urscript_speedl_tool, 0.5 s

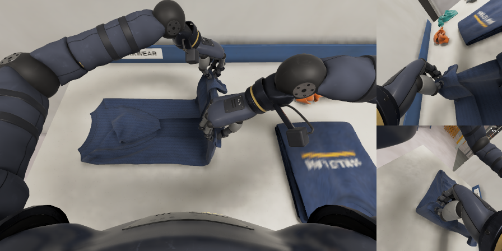R 74 403 200, -4 100 -1, -100 -4 0, 4, tips 16 41 122, 20 61 126, 4 59 125, -13 56 123, -28 56 109. L 72 404 415, 6 100 2, -95 6 -32, 2, tips 16 -43 122, 20 -61 126, 4 -60 125, -13 -55 122, -28 -57 110. Base. Head 0 60. Camera 1386, 0 87 50, 100 0 0

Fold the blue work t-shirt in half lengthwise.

speedl(in_tool([0.001, 0.140, -0.047, 0.00, 0.00, 0.00]), a=5) # right
rq_move(255) # right
set_thumb([0.000, 0.000, 0.000]) # right
set_index([0.001, -0.002, -0.001]) # right
set_middle([0.001, -0.002, -0.001]) # right
set_ring([0.000, 0.000, 0.000]) # right
set_little([0.000, 0.000, 0.000]) # right
speedl(in_tool([-0.044, 0.127, -0.058, 0.00, 0.00, 0.00]), a=5) # left
rq_move(255) # left
set_thumb([0.000, 0.000, 0.000]) # left
set_index([0.000, 0.000, 0.000]) # left
set_middle([0.000, 0.000, 0.000]) # left
set_ring([0.000, 0.000, 0.000]) # left
set_little([0.000, 0.000, 0.000]) # left
set_base([0.000, 0.000, 0.000])
set_head([0.00, 0.00])
